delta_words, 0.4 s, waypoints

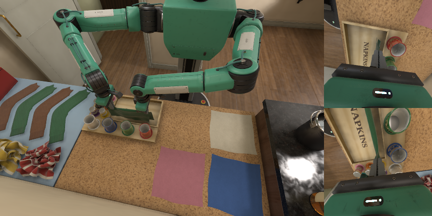R -290 682 438, 0 100 0, -19 0 -98, 2. L -103 681 405, 0 100 1, -19 1 -98, 2. Base. Camera 817, -2 85 53, 100 3 0

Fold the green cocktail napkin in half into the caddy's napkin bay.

R up 1 close 2 L right 1 up 1 B500500500
